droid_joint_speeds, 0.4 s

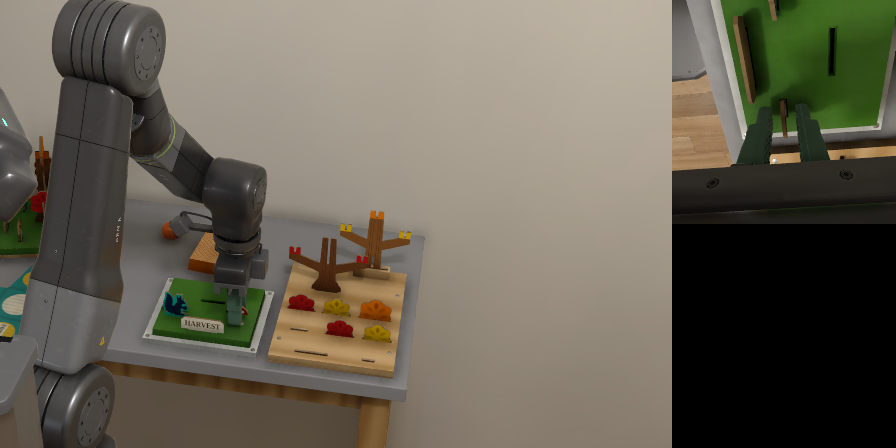R joints 14 32 105 0 43 -102, 427 -157 30, 0 -1 -100, 100 -2 0, 20. Torso joints 394. Base. Camera -857 -395 1102, 82 6 -57, 12 -99 6

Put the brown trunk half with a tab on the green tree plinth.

[0.01, -0.10, -0.05, 0.00, 0.15, -0.01, 0.82, 0.000, 0.000, 0.000, 0.000]
